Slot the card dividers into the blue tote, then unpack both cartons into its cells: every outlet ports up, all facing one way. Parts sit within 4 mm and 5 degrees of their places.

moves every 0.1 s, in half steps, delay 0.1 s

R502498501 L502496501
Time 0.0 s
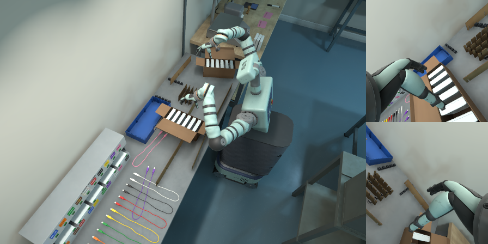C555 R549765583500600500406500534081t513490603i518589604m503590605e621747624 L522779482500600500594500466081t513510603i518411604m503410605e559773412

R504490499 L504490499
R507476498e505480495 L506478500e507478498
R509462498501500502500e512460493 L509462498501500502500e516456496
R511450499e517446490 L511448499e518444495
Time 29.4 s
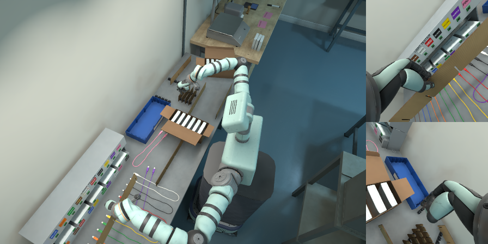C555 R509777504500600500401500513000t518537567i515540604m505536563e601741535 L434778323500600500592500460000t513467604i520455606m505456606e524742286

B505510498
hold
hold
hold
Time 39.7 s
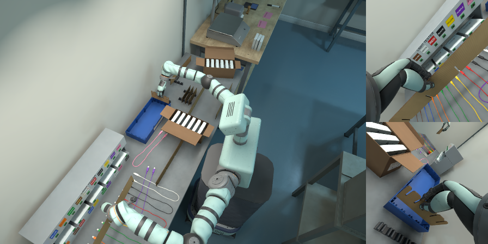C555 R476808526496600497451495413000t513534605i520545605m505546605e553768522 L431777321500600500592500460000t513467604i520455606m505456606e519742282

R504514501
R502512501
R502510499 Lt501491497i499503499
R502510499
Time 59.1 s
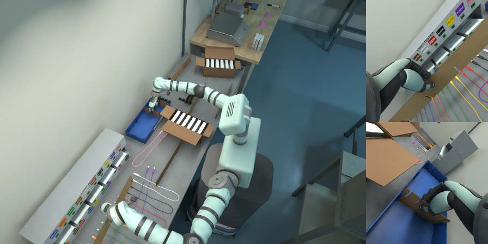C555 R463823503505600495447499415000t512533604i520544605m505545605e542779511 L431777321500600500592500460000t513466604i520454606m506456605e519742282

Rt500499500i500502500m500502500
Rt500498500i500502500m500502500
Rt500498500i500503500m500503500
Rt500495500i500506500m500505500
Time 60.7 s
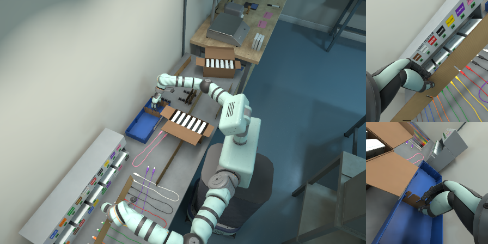C555 R469816507503600496434499424013t513527605i520552605m505552605e552776520 L431777321500600500592500460000t513466604i520454606m505455606e519742282

R553496533502536501500
R553496533502536501500
R553496533499536502500
R553498533499536502500
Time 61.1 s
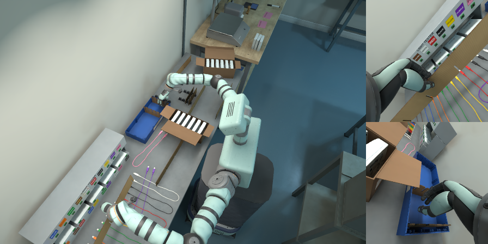C555 R481816514501600496416498445013t513527605i520552605m505552605e569774529 L431777322500600500592500460000t513466604i520454606m505455606e519742282

R553498533500536500500
R551496533500534500500
R551496533502534501500 Lt501492497m500505497
R553496533502536501500
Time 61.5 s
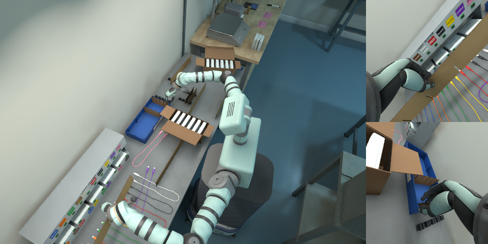C555 R491816522499600497405498470013t513527605i520552605m505552605e585768533 L431777322500600500592500460000t513466604i520454606m505455606e519742282

R554496531499536502500
R551498533499536502500
R551498533502536501500
R551496533502536501500
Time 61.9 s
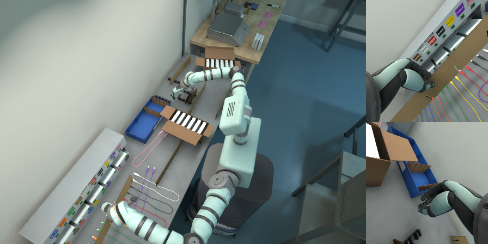C555 R502816529497600498400497497013t513527605i520552605m505552605e598759534 L431777322500600500592500460000t513466604i520454606m506456606e519742282

R552496531500536500500
R554496531500536500500
R553496533502536501500
R551496533502534501500
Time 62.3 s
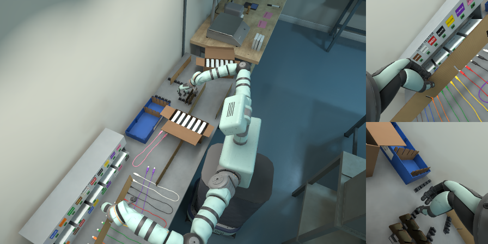C555 R514816537496600500403496525013t513527605i520552605m505552605e606747531 L431777322500600500592500460000t513466604i520454606m506456606e519742282

R546496529502532501500
R539498523500528500500
R531498517500520500500
R520496512500514500500
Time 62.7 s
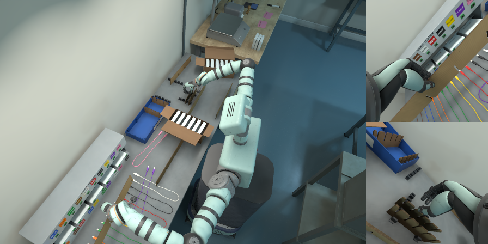C555 R523815543496600502411495545013t513527605i520552605m505552605e610738528 L431777322500600500592500460000t513466604i520454606m506456606e519742282

hold
R504498501
hold
hold
R504506499
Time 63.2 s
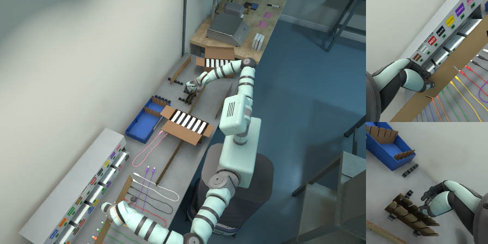C555 R524815544496600502413495549013t513527605i520552605m505552605e611736527 L431777322500600500592500460000t513466604i520454606m506456606e519742282

R507516498
R507522498501502502500
R504524499
R502522499500500500500
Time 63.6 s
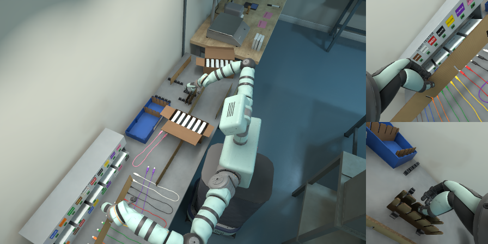C555 R525820544495600502414494550013t513527605i520552605m505552605e611737528 L431777322500600500592500460000t513466604i520454606m506456606e519742282

R502518499
hold
hold
R502498499t500503500i500497500m500498500
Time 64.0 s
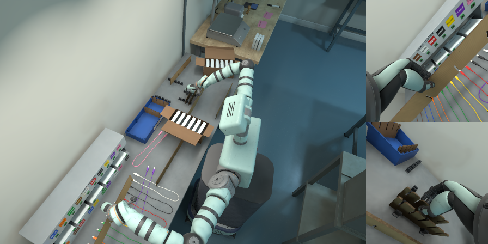C555 R525823544495600502413495550012t513527605i520552605m505552605e610740529 L431777322500600500592500460000t513466604i520454606m506456606e519742282

Rt500506500i500495500m500496500
Ri500495500m500496500
Rt500505500i500494500m500496500
Rt500505500i500494500m500496500 Lt499492497
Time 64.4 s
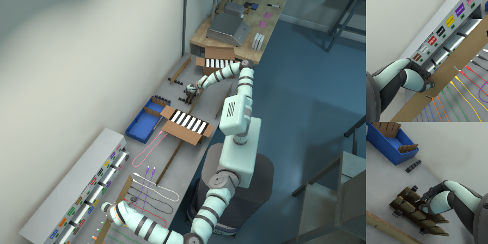C555 R525823544495600502414495550003t513532605i520548605m505548605e610741529 L431777322500600500592500460000t513466604i520454606m506456606e519742282

Rt500505500m500495500
Rt500502499i499498499m500499500
Rt500506497i498497498m500499498
Rt501510496i498496498m500497498
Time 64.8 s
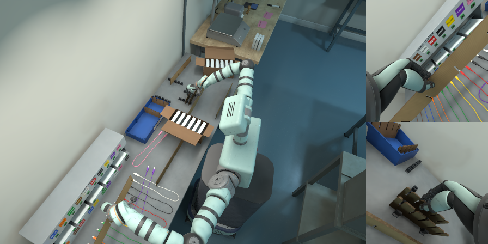C555 R525823544495600502413495550000t513533605i521545606m505546606e610740529 L431777322500600500592500460000t513466604i520454606m506456606e519742282

hold
Ri499495498
Rt501508497
Rm499496498
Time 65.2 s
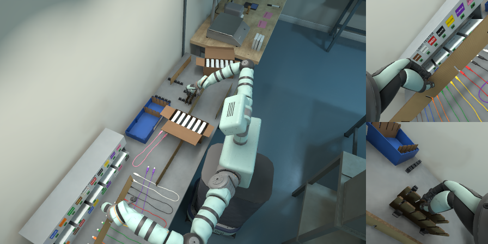C555 R525823544495600502414495550000t513534604i520545606m506546605e610741529 L431777322500600500592500460000t513466604i520454606m506456606e519742282

hold
R502496501
R502484501
R502468499
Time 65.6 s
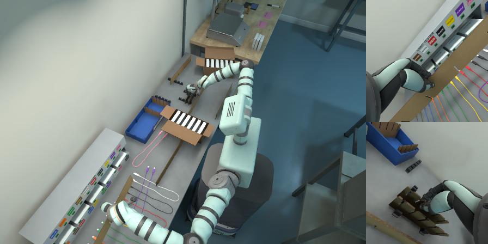C555 R525823544495600502413495550000t513534604i520545605m505546605e610741529 L431777322500600500592500460000t513466604i520454606m506456606e519742282

R502452499
R502440499
R499432496500498500500
R492432490500494500500
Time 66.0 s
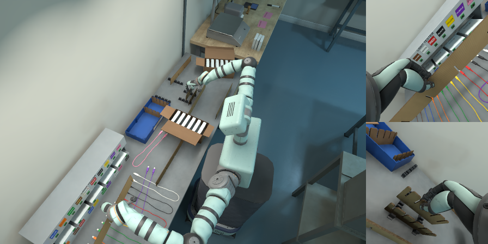C555 R525812544495600502413495550000t513534604i520545605m505546605e611733526 L431777322500600500592500460000t513466604i520454606m506456606e519742282

R477434477500484500500
R462438465500474500500
R450438457500468500500
R443438451500464500500
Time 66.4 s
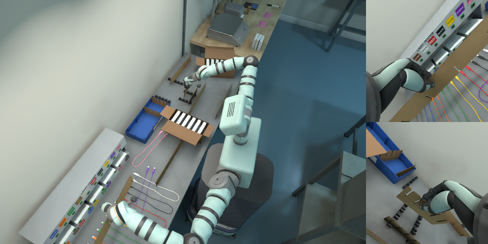C555 R518798538495600502407495537000t513534604i520545605m505546605e612729524 L431777321500600500592500460000t513466604i520454606m506456606e519742282

R444442449500464500500
R444446447499464502500e458570532
R442456449498464501500e442574530
R442468449498462499500
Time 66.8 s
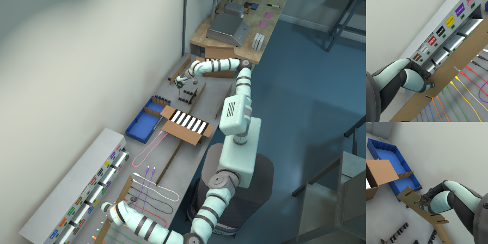C555 R505786526495600501401495510000t513534604i520545605m505546605e606741530 L431777322500600500592500460000t513466604i520454606m506456606e519742282

R442478449500462500500
R442486449499464502500
R442494447499464502500
R444498447502464501500
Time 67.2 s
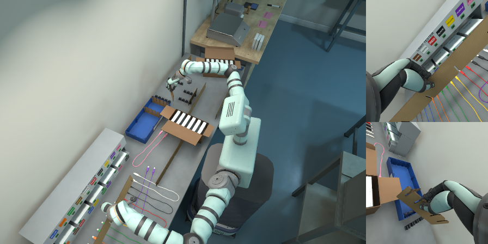C555 R492782515495600498402495482000t513534604i520545605m505546605e589755533 L431777322500600500592500460000t513466604i520454606m506456606e519742282

R444498447501464502500
R442498447499464502500
R442496449500464500500
R444498449500464500500
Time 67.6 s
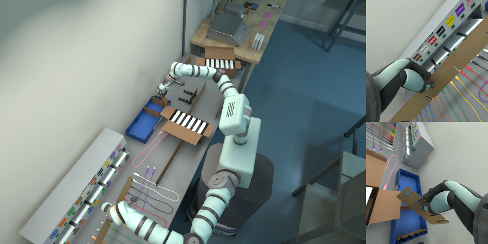C555 R479783503496600497411495455000t513534604i520545605m505546605e571763530 L431777322500600500592500460000t513466604i520454606m506456606e519742282

R444498449499464502500
R444498449499464502500
R444510449499464502500
R445528450499466502500
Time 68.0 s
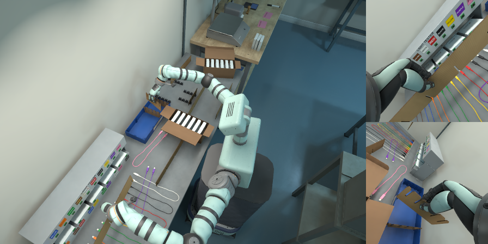C555 R466783492497600496427495432000t513534604i520545605m505546605e552765522 L431777321500600500592500460000t513466604i520454606m506456606e519742282

R450552455502470501500
R459572462502474501500
R469578471499478502500
R479572480499484502500
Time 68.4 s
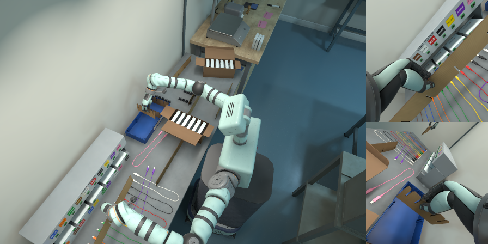C555 R455796482498600496444495417000t513534604i520545605m505546605e538770510 L431777321500600500592500460000t513466604i520454606m506456606e519742282

R487554488499490502500
R493532494 Lt501492497
R499512498502498501500
R502502499
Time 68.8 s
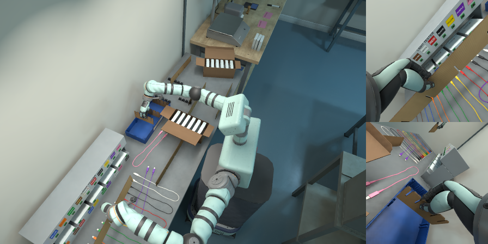C555 R452807479498600495450494414000t513534604i520545605m505546605e534775503 L431777321500600500592500460000t513466604i520454606m506456606e519742282

hold
hold
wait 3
R503496503
hold
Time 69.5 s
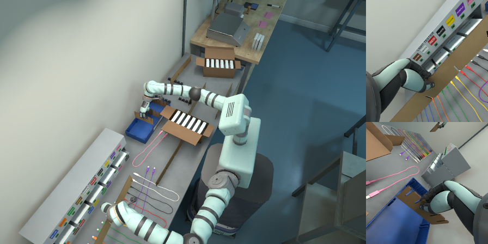C555 R452807479498600496450495413000t513534604i520545605m505546605e534776503 L431777321500600500592500460000t513466604i520454606m506456606e519742282

hold
R504496501
hold
R504498501
R504508499502500501500
R505516497506500502500
R504518499
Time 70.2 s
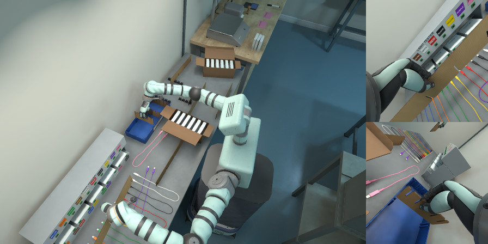C555 R452808479498600496450496413000t513534604i520545605m505546605e534776503 L431777321500600500592500460000t513466604i520454606m506456606e519742282

R504516501
R504514501500502500500
R502510501
R502504501500500500500
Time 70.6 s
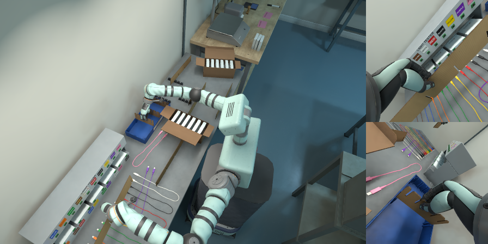C555 R452812479498600498450497413000t513534604i520545605m505546605e534778503 L431777321500600500592500460000t513466604i520454606m506456606e519742282

R504500501
hold
hold
R504504501i499496499m500496498
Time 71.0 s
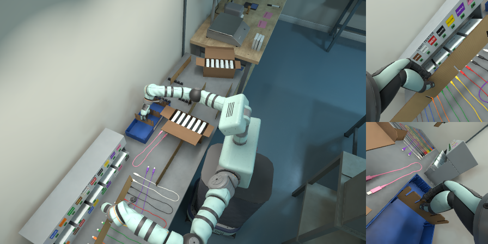C555 R452813479498600498450497413000t513534604i520545605m505546605e534779503 L431777321500600500592500460000t513466604i520454606m506456606e519742282

R502512501
R502516501
R504520501
R504528501
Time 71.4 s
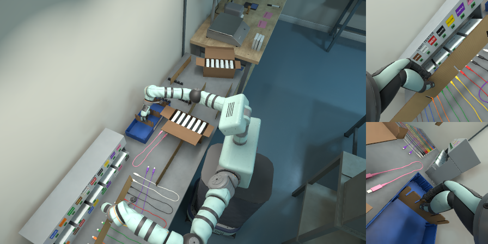C555 R452816479498600498450497413000t513534604i520545606m505546605e534780502 L431777321500600500592500460000t513466604i520454606m506456606e519742282

R504530501
R504524501
R504516501t501506499i499497499m500497499
R502506501t500502500i500499500m500499500
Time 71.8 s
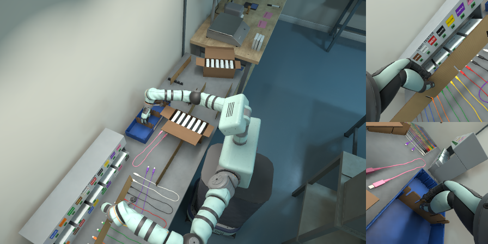C555 R452823479498600498450497413000t513534604i520545606m505546605e535783501 L431777321500600500592500460000t513466604i520454606m506456606e519742282

Rt500499500i500501500m500501500
Ri500501500m500501500
Rt500498500i500502500m500502500
Rt500498500i500503500m500503500
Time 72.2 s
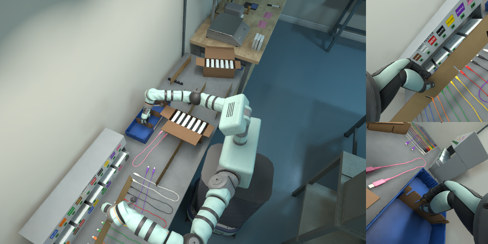C555 R452824479498600498450497413002t512532605i520546606m505547605e535783501 L431777321500600500592500460000t513466604i520454606m506456606e519742282

Rt500494500i500507500m500505500
Rt500495500i500506500
Rm500502500
Ri500501499
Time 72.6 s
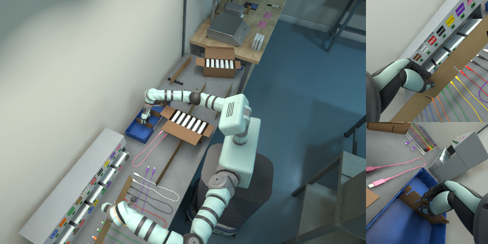C555 R452824479498600498450497413012t512528605i520552606m505552605e535783501 L431777321500600500592500460000t513466604i520454606m506456606e519742282

R504494501
R504484501
R506472502
R514458508500506500500
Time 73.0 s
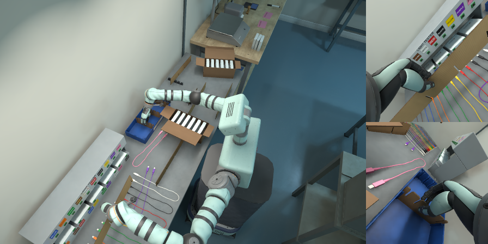C555 R452822479498600498450497413013t512527605i520552605m505552605e535783501 L431777321500600500592500460000t513466604i520454606m506456606e519742282

R526450520500512500500
R543452533500522500500
R557454543498530499500 Lt499492497i499504498
R566456547498534499500
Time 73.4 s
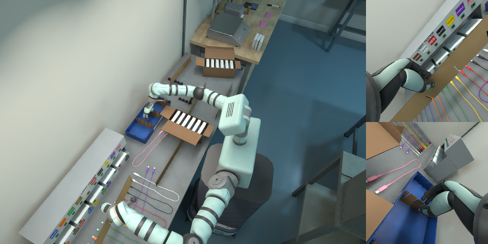C555 R458812484497600499439498421013t512527605i520552605m505552605e541781509 L431777321500600500591500460000t513466604i520454606m506456606e519742282

R567456550498536499500
R565460549498536499500
R565466549498536499500
R565474549500536500500
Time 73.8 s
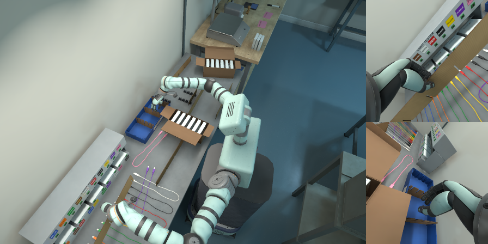C555 R472804495497600499420497440013t512527605i520552605m505552605e558777523 L431777321500600500592500460000t513467604i520455605m506456605e519742282

R567482550500536500500
R567488552498536501500
R565494551498534501500
R565498549498534499500
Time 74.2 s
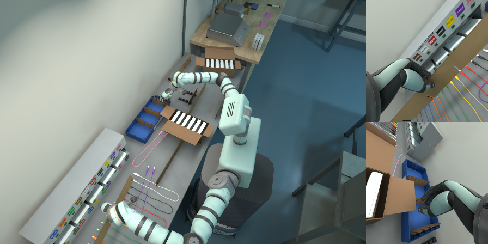C555 R486800506495600500407495464013t512527605i520552605m505552605e577771531 L431777322500600500592500460000t513467604i520455605m506456606e519742282

R565498549498536499500
R564498547500536500500
R564502547500536500500
R565508549500536500500
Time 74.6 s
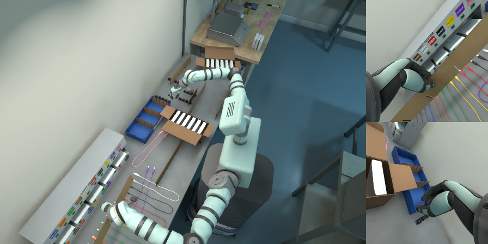C555 R500801517495600500401495491013t512527605i520552605m505552605e595762534 L431777322500600500592500460000t513467604i520455605m506456606e519742282

R565514549500536500500
R564520547500534500500
R566528547498534499500
R566532547498536499500e513418468
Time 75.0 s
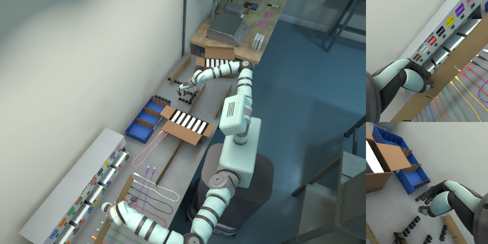C555 R513805528495600501402495518013t512527605i520552605m505552605e608743530 L431777322500600500592500460000t513467604i520455605m506456605e519742282

R564534547500536500500e507444475
R559532543500532500500
R552530537500528500500
R538520527500520500500
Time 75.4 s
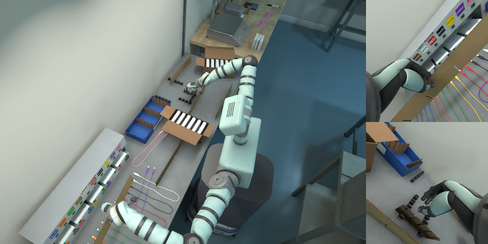C555 R526813538495600502409495542013t512527605i520552605m505552605e611729524 L431777321500600500592500460000t513467604i520455605m506456606e519742282

R524510517500512500500
R512504508
R505500504501504498500
R502498501
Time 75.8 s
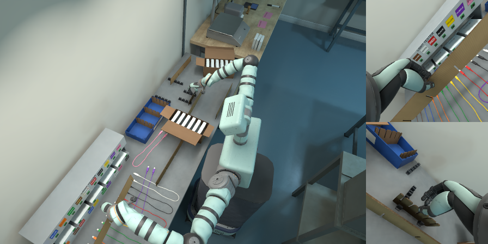C555 R531816541495600502413495549013t512527605i520552605m505552605e611727523 L431777322500600500592500460000t513467604i520455605m506456605e519742282

hold
hold
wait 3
R501498498
hold
